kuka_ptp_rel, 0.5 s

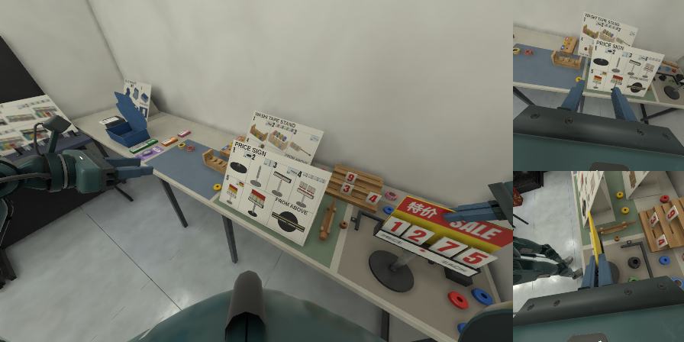R joints -25 57 52 104 102 -98 122, 333 -468 1106, 37 54 -75, 83 -56 0, 3. L joints 9 45 16 128 -105 75 -11, 457 270 1178, 69 -54 -48, -62 -79 0, 50. Torso joints 508. Base. Camera 114 -4 1445, 76 -3 -65, -4 -100 0

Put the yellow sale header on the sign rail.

R: PTP_REL {A1 -0.36, A2 -1.50, A3 -1.82, A4 -0.46, A5 -1.50, A6 1.49, A7 -2.07}
R: GRIP(0.0)
L: PTP_REL {A1 0.10, A2 0.01, A3 -0.14, A4 -0.04, A5 -0.07, A6 -0.01, A7 0.04}
